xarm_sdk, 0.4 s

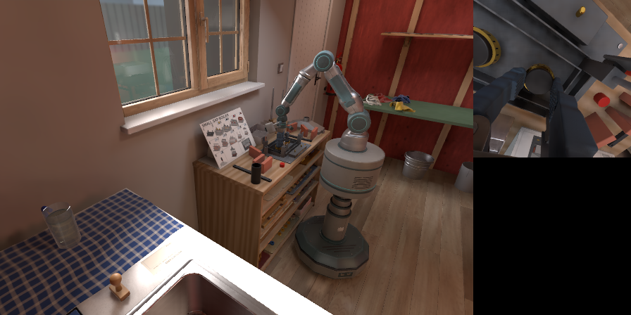R 216 422 53, -8 3 -100, -90 44 8, 46. Base. Camera -1338 847 822, 87 -7 -48, -8 -100 1
arm.set_servo_cartesian([216.3, 422.2, 53.2, 175.1, -0.3, -116.0])
arm.set_gripper_position(436)
base.move(0.0, 0.0, 0.0)

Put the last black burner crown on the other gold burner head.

arm.set_servo_cartesian([215.9, 422.9, 53.6, 175.1, -0.3, -116.1])
arm.set_gripper_position(532)
base.move(-0.1, 0.0, 0.0)
